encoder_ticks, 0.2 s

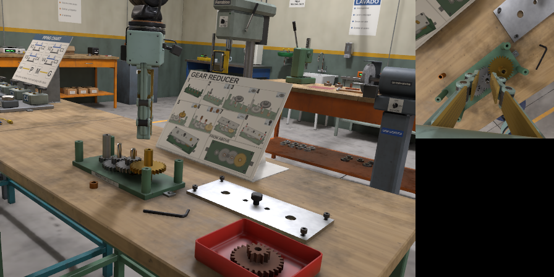R joints 13 25 118 -1 36 33, 647 -143 137, 0 -1 -100, -72 -70 0, 32. Torso joints 81. Base. Camera 36 -883 356, 74 63 -24, 66 -75 7
2194,2336,3394,2041,2461,2428,32,81,0,0,2048

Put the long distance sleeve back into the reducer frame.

2147,2349,3374,2049,2467,2468,32,81,0,0,2048
